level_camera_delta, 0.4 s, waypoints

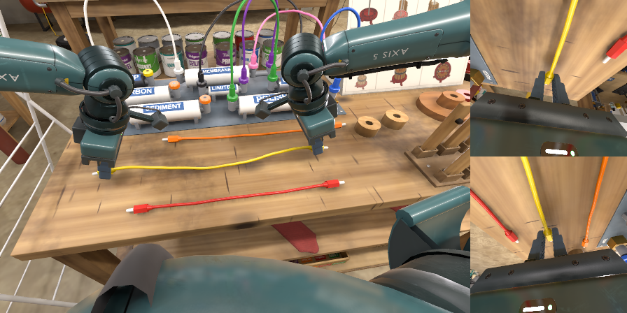R 177 345 345, 36 93 5, -14 0 99, 16. L -259 346 280, -37 93 -6, 15 0 -99, 16. Base. Head -20 48. Camera 382, 0 74 67, 100 0 0

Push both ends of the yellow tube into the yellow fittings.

R463446519506516550484 L495449512516488458484 B500500500
